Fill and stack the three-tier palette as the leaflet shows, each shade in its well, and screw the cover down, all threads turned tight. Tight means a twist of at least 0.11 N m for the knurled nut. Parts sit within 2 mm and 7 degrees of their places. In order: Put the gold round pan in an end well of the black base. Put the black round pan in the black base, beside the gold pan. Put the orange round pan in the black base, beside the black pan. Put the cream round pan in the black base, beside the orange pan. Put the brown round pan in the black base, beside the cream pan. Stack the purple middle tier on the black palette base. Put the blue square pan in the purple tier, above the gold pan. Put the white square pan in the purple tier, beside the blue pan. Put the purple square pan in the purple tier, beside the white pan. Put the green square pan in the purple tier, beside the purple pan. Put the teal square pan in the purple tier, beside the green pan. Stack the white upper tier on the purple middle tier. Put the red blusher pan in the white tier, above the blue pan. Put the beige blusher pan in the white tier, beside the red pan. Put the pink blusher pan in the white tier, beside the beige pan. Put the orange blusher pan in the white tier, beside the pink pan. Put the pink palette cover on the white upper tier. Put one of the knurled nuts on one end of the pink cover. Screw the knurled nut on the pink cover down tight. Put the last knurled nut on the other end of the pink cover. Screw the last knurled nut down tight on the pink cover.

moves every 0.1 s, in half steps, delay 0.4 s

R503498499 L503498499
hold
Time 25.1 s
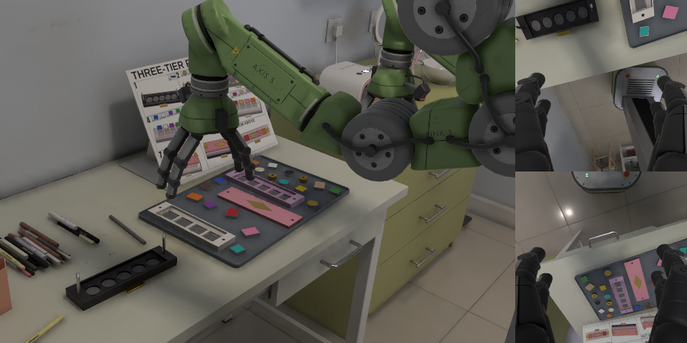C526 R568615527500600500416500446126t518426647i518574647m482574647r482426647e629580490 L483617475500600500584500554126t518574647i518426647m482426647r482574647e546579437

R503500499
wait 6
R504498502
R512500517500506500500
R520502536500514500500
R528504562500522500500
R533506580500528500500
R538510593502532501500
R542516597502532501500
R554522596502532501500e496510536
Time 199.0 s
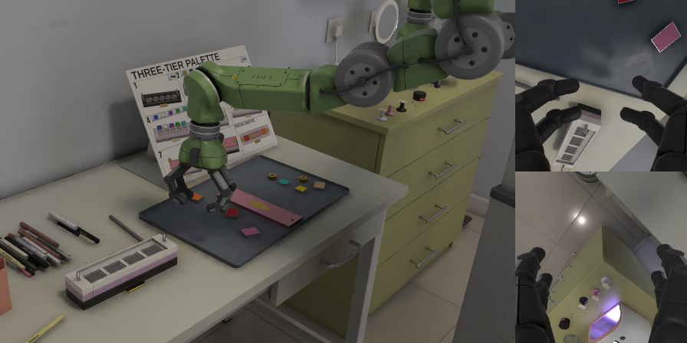C526 R604615630500600500400500498126t518426647i518574647m482574647r482426647e639568563 L479655521496600491594500467056t518542644i518470631m482470631r482530631e549574497

L522536528t500504502i500502500m500502500r500498500
L509532509t500499499i500506498m500506498r500494498
L502518501503500499500t500496499i500499500m500500501r500499500
Lt500493497i500504498m500504498r500496498
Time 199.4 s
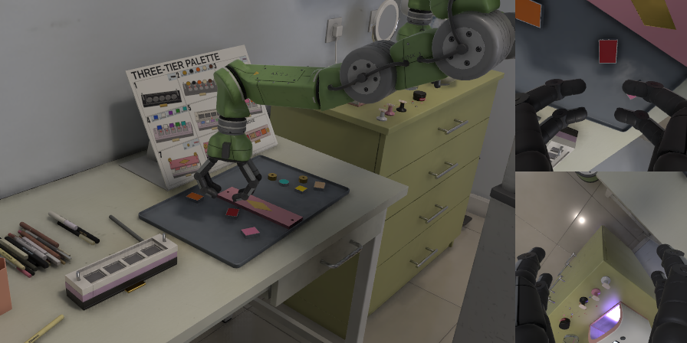C526 R604615630500600500400500498126t518426647i518574647m482574647r482426647e639568563 L491659536497599488599500483036t518528631i518476631m482476631r482524631e553574500

Lt500496500i500497501m500497501r500503501
hold
L501502498
L501516498
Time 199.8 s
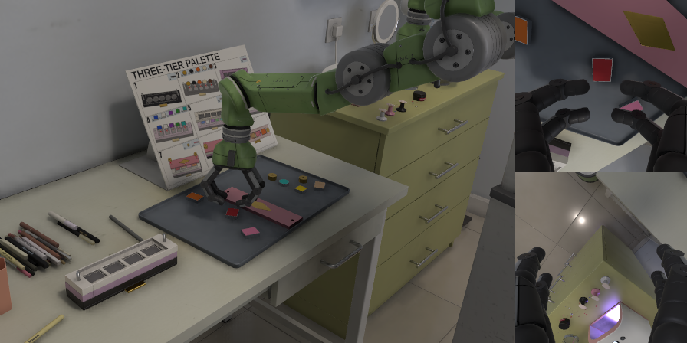C526 R604615630500600500400500498126t518426647i518574647m482574647r482426647e639568563 L493665538498599488599500484029t518524630i518479630m482479630r482520630e552576502

L501526498
L503530499
L503528499
L503522499
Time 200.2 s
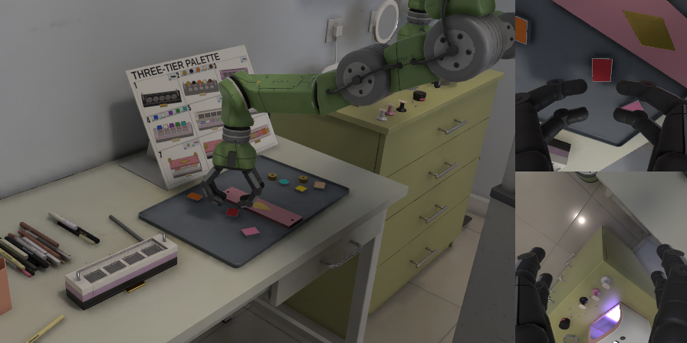C526 R604615630500600500400500498126t518426647i518574647m482574647r482426647e639568563 L493666538498599488599500484030t518523631i518477631m482477631r482523631e552576502

L501514498
L501506498
hold
hold
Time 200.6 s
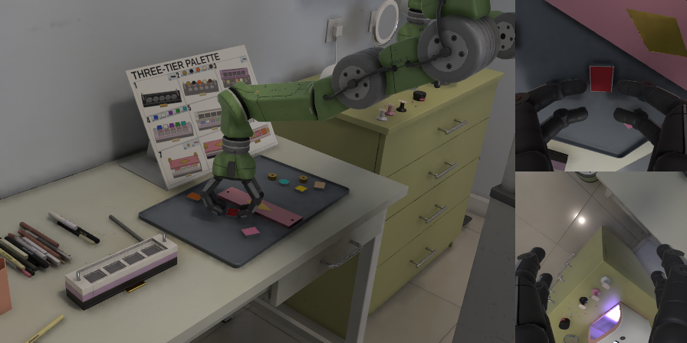C526 R604615630500600500400500498126t518426647i518574647m482574647r482426647e639568563 L493672538498599488599500484030t518523631i518477631m482477631r482523631e551578503

Lt500495500i500504500m500504500r500496500
Lt500494500i500505500m500505500r500495500
Li500505500m500505500r500495500
Lt500497500i500505500m500505500r500495500
Lt500503500i500501500m500501500r500499500
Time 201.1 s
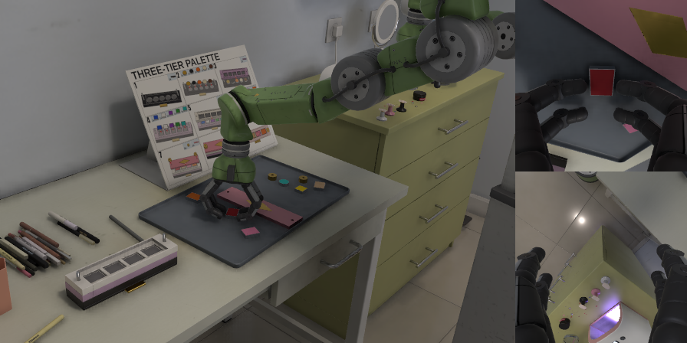C526 R604615630500600500400500498126t518426647i518574647m482574647r482426647e639568563 L493673538498599488599500484029t518523631i518477631m482477631r482523631e550578503

Lt500501498i500503498m500502498r500498498
hold
Lt500497499i500504499m500503499r500497499
hold
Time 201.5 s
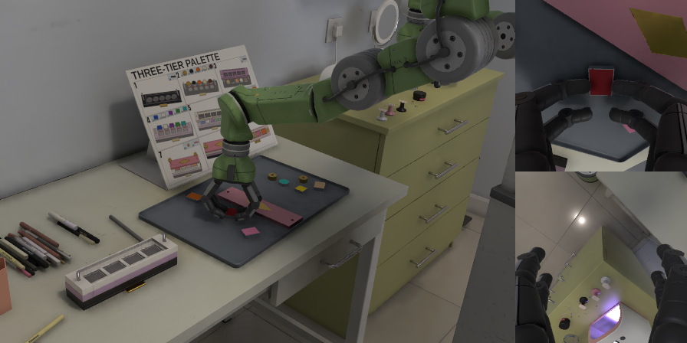C526 R604615630500600500400500498126t518426647i518574647m482574647r482426647e639568563 L493673538498599488599500484020t518518631i518482631m482483631r482517631e550578503

hold
hold
R501500498 Lt500498499
R501506498
R501516498e499516502 Le504514497
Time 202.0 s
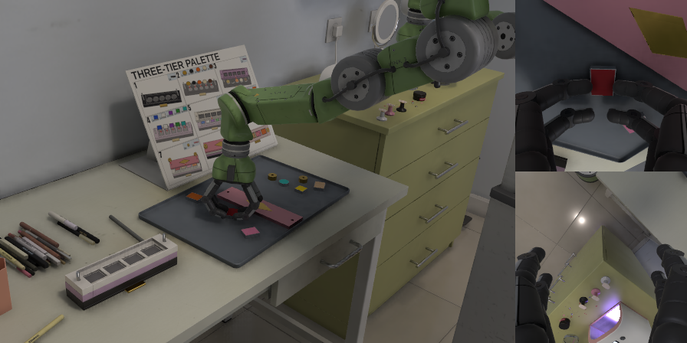C526 R604615630500600500400500498126t518426647i518574647m482574647r482426647e639568563 L493673538498599488599500484020t518519630i518483630m482486629r482515629e550578503

R501526498e499528502 Le507522494
R501532498e499534502 Le508526493
R501530498e499532502 Le506522496
R501528498e500530500 Le506522496
R503522499e499524502 Le504518497
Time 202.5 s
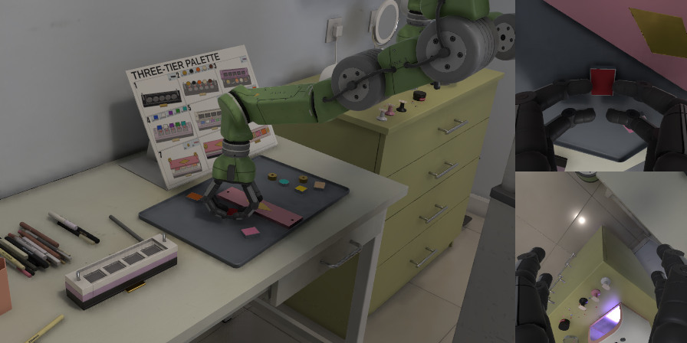C526 R604618630500600500400500498126t518426647i518574647m482574647r482426647e639571563 L493673538498599488599500484020t518519630i518483631m482486629r482514629e551581502

R503512499e499516502 L501500498e503510499
Re499506502 Le497504501
hold
L500500500
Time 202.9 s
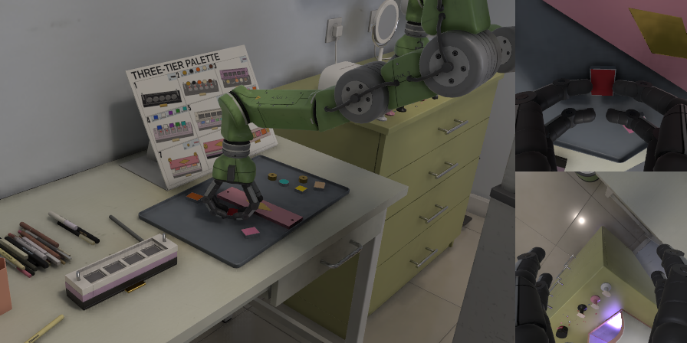C526 R604623630500600500400500498126t518426647i518574647m482574647r482426647e639576563 L493673538498599488599500484020t518519630i518483631m482486629r482514629e552584502

hold
hold
L501480498
L499456497
L494432490500504500500
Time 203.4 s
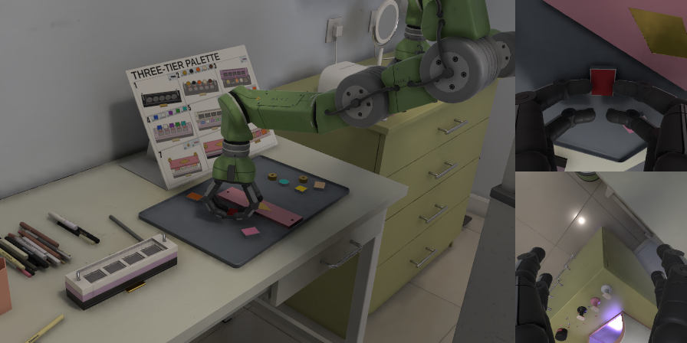C526 R604625630500600500400500498126t518426647i518574647m482574647r482426647e639578563 L493673538498599488599500484020t518519630i518483631m482486629r482514629e552586501

L484424477500508500500
L461438451500514500500
L440462425500518500500
L428480413498520499500
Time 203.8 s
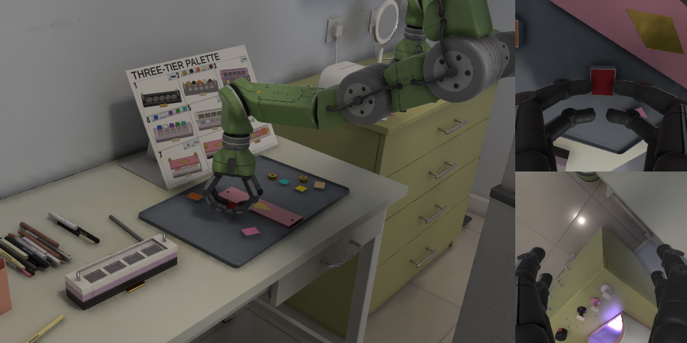C526 R604625630500600500400500498126t518426647i518574647m482574647r482426647e639578563 L493665538498599488599500483020t518519630i518483631m482486629r482514629e554583500

L424486409498522499500
L424488409498522499500
L426488410499520502500
L427488410499520502500
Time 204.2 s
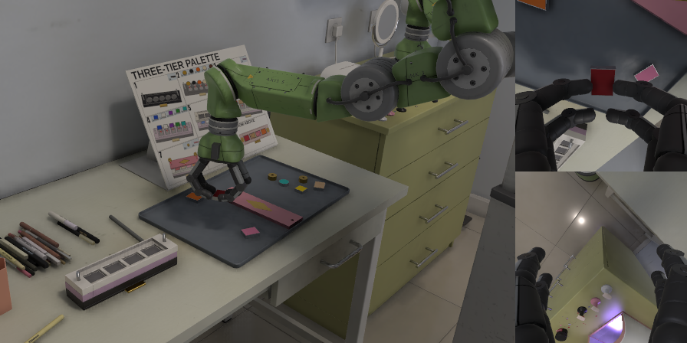C526 R604625630500600500400500498126t518426647i518574647m482574647r482426647e639578563 L484656527496599489596501474020t518519630i518483631m482486629r482514629e553581498

L428488409499522502500
L426486410499522502500
L426488410497522501500
L426488410497522501500
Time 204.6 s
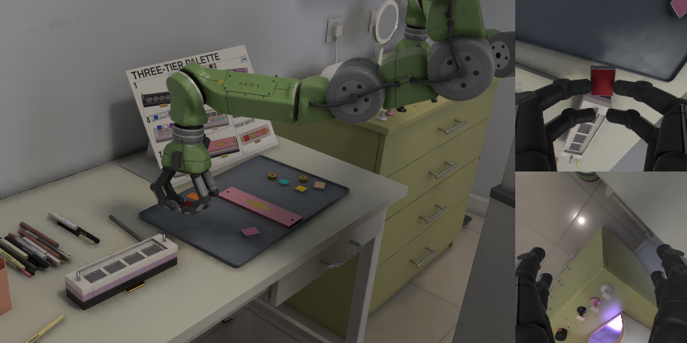C526 R604625630500600500400500498126t518426647i518574647m482574647r482426647e639578563 L468654508495599490591500459020t518519630i518483631m482486629r482514629e546581496

L426486410499522502500
L426486410498520504500
L426490412498520504500
L437506424499516502500
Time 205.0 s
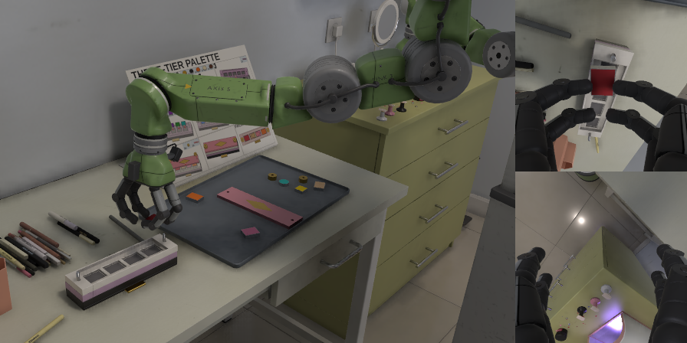C526 R604625630500600500400500498126t518426647i518574647m482574647r482426647e639578563 L450652487494599490583499444020t518519630i518483631m482486629r482514629e530579491

L451520439499512502500
R502500501 L474532466
L490534489
L500522500
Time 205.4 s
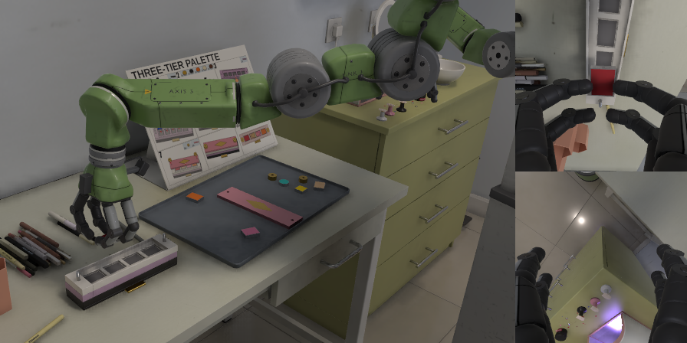C526 R604625630500600500400500498126t518426647i518574647m482574647r482426647e639578563 L436650471492599491575500434020t518519630i518483631m482486629r482514629e519576485

L504506502
hold
hold
L502512501
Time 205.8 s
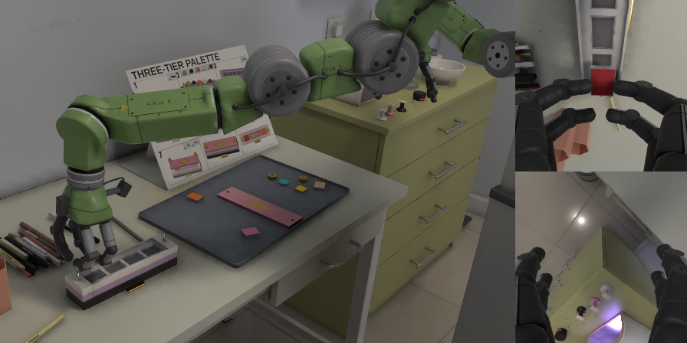C526 R604625630500600500400500498126t518426647i518574647m482574647r482426647e639578563 L431657465492599491573500431020t518519630i518483631m482486629r482514629e510574481

L502524501
L502526501499502502500
L502524501
L504520502
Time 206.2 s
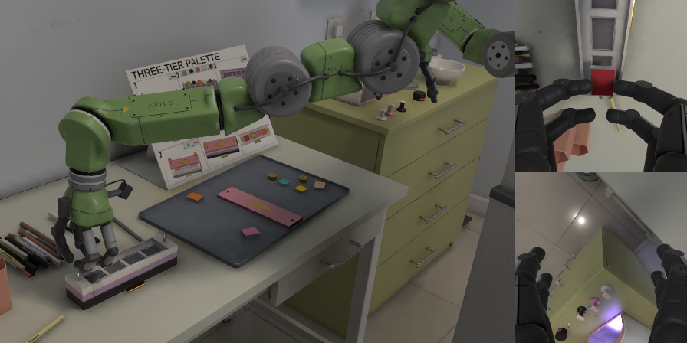C526 R604625630500600500400500498126t518426647i518574647m482574647r482426647e639578563 L431658465492599491573500431020t518519630i518483631m482486629r482514629e510575481

L502512501
L503506499
hold
hold
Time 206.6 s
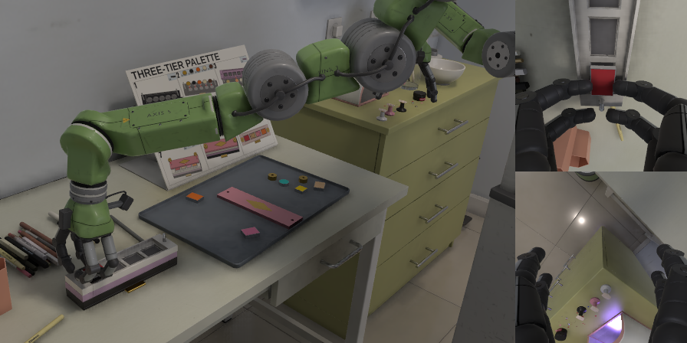C526 R604625630500600500400500498126t518426647i518574647m482574647r482426647e639578563 L431664465491599491572500431020t518519630i518483631m482486629r482514629e509576481

Li500503498
Lt500499500i500501500
Lt500501500i500499500m500499500r500501500
Lt500502500i500498500m500498500r500502500
Lt500503500i500497500m500497500r500503500
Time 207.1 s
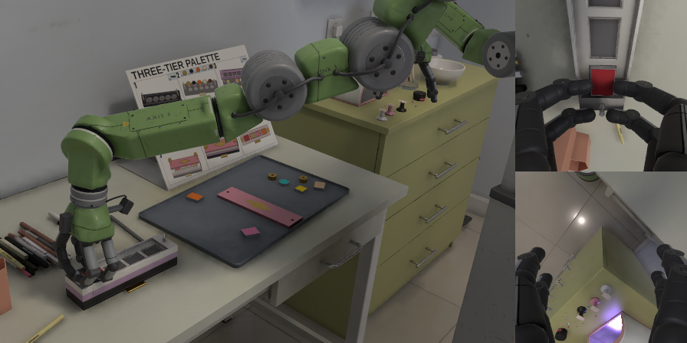C526 R604625630500600500400500498126t518426647i518574647m482574647r482426647e639578563 L431665465491599491572500431020t518519630i518483631m482486629r482514629e509576481

Lt500503500i500496500m500497500r500503500
Lt500503500
hold
L504496502i500498501
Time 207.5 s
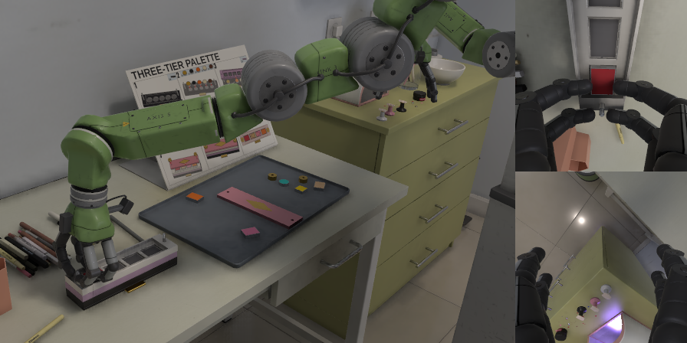C526 R604625630500600500400500498126t518426647i518574647m482574647r482426647e639578563 L431665465491599491572500431021t518520630i518482631m482485629r482515629e509576481

L504478502t500502501i500498501
L504458502
L512440512500498500500t500499500m500498500r500502500
L527436528501496498500t500497500i500501500m500497501r500503501
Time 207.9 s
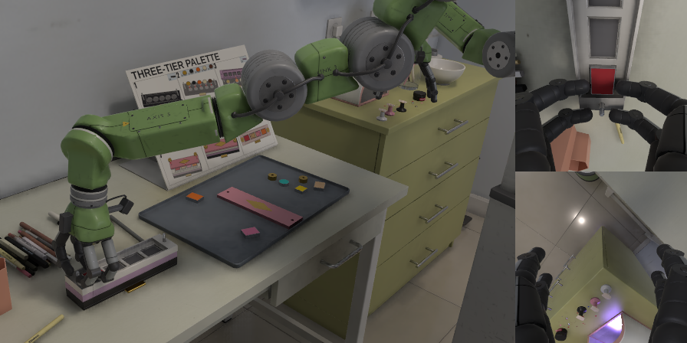C526 R604625630500600500400500498126t518426647i518574647m482574647r482426647e639578563 L431665465491599491572500431026t518522630i518480630m482483629r482517629e509576481

L547454555501492498500
L562480576500490500500
L570500586501490498500
L569504588501490498500
